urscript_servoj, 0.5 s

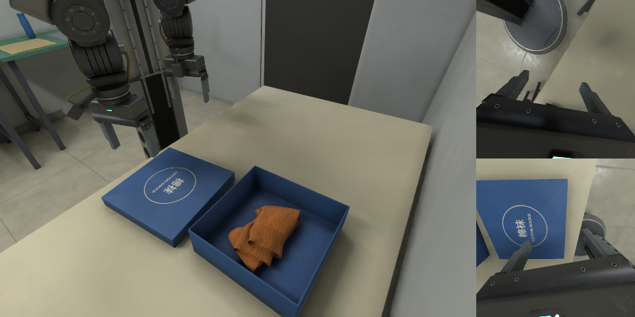R joints 86 37 -125 116 -56 -19 45, 400 -269 114, 1 0 -100, -87 -49 -1, 100. L joints 75 -14 -116 112 -74 -22 156, 261 -25 113, 0 0 -100, 87 49 1, 100. Torso joints 883. Base. Camera 920 -384 443, -60 49 -63, 66 75 -4
servoj([1.4955, 0.6379, -2.1864, 2.0222, -0.9807, -0.3304, 0.7892]) # right
rq_move(23) # right
servoj([1.3136, -0.2463, -2.0298, 1.9546, -1.2975, -0.3767, 2.7178]) # left
rq_move(24) # left
set_torso([0.883])
set_base([0.000, 0.000, 0.0000])

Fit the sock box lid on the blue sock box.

servoj([1.4969, 0.6321, -2.1849, 2.0201, -0.9859, -0.3259, 0.7945]) # right
servoj([1.3132, -0.2397, -2.0298, 1.9583, -1.2943, -0.3786, 2.7134]) # left
set_base([0.099, -0.006, -0.1218])
